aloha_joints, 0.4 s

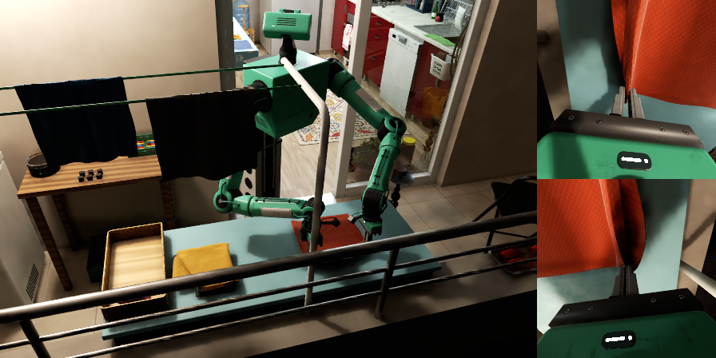R joints 16 27 -21 103 28 -104 -40, 529 -286 865, 6 -3 -100, 91 -42 7, 1. L joints 70 3 -99 64 73 -70 -50, 628 -61 862, 5 -2 -100, -90 43 -6, 8. Torso joints 770. Base. Camera 1280 -1140 2013, -62 53 -58, 64 77 1
[1.214, 0.057, -1.723, 1.117, 1.269, -1.227, -0.878, 0.07, 0.272, 0.469, -0.372, 1.795, 0.491, -1.814, -0.703, 0.01, 0.770, 0.000, 0.000, 0.000]

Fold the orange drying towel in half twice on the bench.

[1.270, 0.182, -1.745, 1.405, 1.196, -1.219, -0.701, 0.07, 0.207, 0.489, -0.385, 2.005, 0.439, -1.884, -0.614, 0.00, 0.770, 0.000, 0.000, 0.000]
